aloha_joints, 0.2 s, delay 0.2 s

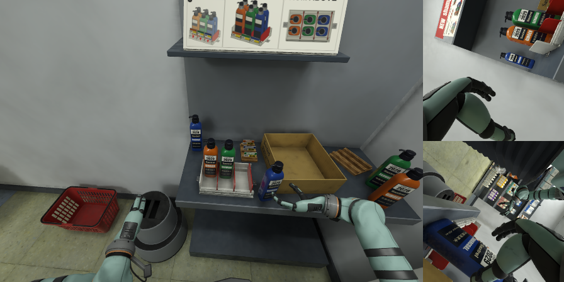R joints -17 29 21 113 131 -80 -132, 360 -324 942, 93 27 -25, -28 96 0, 71, tips 13 -3 104, 18 81 106, 4 81 105. L joints 36 55 -86 131 -18 -100 112, 393 160 917, 74 15 -66, -66 36 -66, 65, tips 12 0 104, 18 -78 105, 3 -78 105. Torso joints 301. Base. Head -11 38. Camera 112 -17 1437, 73 -15 -67, -19 -98 1
[0.631, 0.954, -1.503, 2.278, -0.319, -1.749, 1.949, 0.80, 0.012, 0.000, 0.104, 0.018, -0.078, 0.105, 0.003, -0.078, 0.105, -0.294, 0.511, 0.370, 1.973, 2.285, -1.404, -2.298, 0.88, 0.013, -0.003, 0.104, 0.018, 0.081, 0.106, 0.004, 0.081, 0.105, 0.301, 0.000, 0.000, 0.000, -0.196, 0.660]

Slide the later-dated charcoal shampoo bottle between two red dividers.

[0.632, 0.954, -1.503, 2.277, -0.319, -1.749, 1.949, 0.81, 0.012, 0.000, 0.104, 0.017, -0.078, 0.105, 0.003, -0.078, 0.105, -0.248, 0.496, 0.338, 1.926, 2.251, -1.399, -2.312, 0.88, 0.013, -0.003, 0.105, 0.018, 0.082, 0.106, 0.004, 0.081, 0.105, 0.301, 0.000, 0.000, 0.000, -0.195, 0.660]
